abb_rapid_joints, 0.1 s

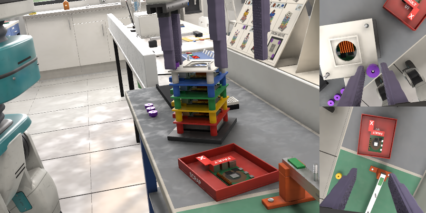R joints 105 29 -101 55 103 -94 90, 601 -265 248, 0 0 -100, 91 42 0, 64. L joints 91 11 -84 80 90 -97 -133, 484 11 192, 0 0 -100, -37 -93 0, 33. Torso joints 385. Base. Camera 510 -901 379, -7 95 -30, 99 4 -11
T_ROB_R: MoveAbsJ [105.1,29.2,-101.2,55.1,102.9,-94.3,90.4], vmax, fine, tool0;
T_ROB_R: g_MoveTo 63.8;
T_ROB_L: MoveAbsJ [90.9,11.2,-83.5,80.1,89.7,-96.6,-132.8], vmax, fine, tool0;
T_ROB_L: g_MoveTo 33.0;
Set_torso [385.0];
Set_base [0.0,0.0,0.0];

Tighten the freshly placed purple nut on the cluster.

T_ROB_R: MoveAbsJ [105.1,29.1,-101.2,55.1,103.0,-94.4,90.3], vmax, fine, tool0;
T_ROB_L: MoveAbsJ [90.3,11.1,-82.7,80.0,89.0,-97.2,-103.6], vmax, fine, tool0;
